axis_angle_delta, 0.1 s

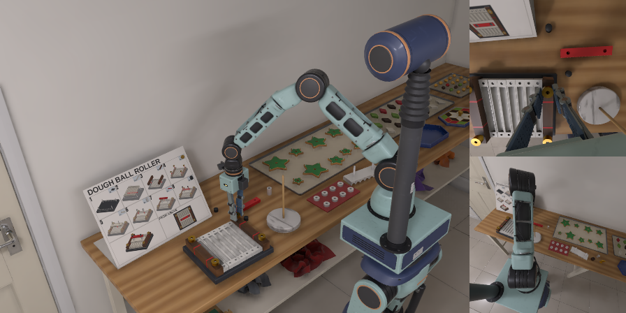R 492 272 85, 1 0 -100, 20 -98 0, 25. Base. Camera -659 1147 1210, 68 -52 -52, -64 -77 -6

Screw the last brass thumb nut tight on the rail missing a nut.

position: 0.0 0.0 -0.1; rotation: 0.00 0.00 -1.00 26.6; gripper: 1.3
base: 0.0 0.0 0.0
